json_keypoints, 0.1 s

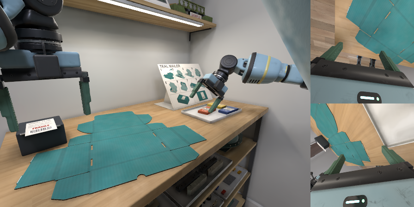R 482 -371 916, 21 60 -77, -45 -65 -62, 110. L 502 168 989, 0 0 -100, 0 -100 0, 110. Base. Camera 166 203 1086, 71 -65 -26, -68 -73 -1
{"right": {"points": [456.6, -442.8, 1008.9, 510.7, -329.2, 956.1, 452.8, -413.3, 875.7]}, "left": {"points": [501.8, 168.1, 1108.9, 501.9, 102.9, 989.0, 501.9, 232.9, 988.8]}, "base": [0.0, 0.0, 0.000]}

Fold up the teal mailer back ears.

{"right": {"points": [478.1, -400.3, 986.6, 523.9, -284.6, 930.6, 461.9, -369.9, 854.6]}, "left": {"points": [501.9, 168.2, 1108.9, 502.0, 103.0, 989.0, 502.0, 233.0, 988.8]}}
